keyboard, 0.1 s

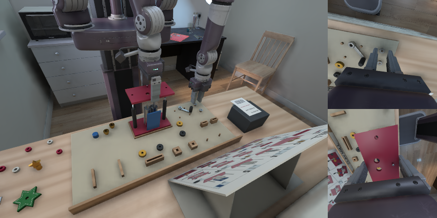R -35 310 458, 0 100 0, -43 0 90, 86. L 187 452 608, 0 100 0, 90 0 43, 28. Base. Camera 497, 3 65 76, 100 -5 0

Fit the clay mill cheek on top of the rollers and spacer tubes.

R> f3 w1 x10
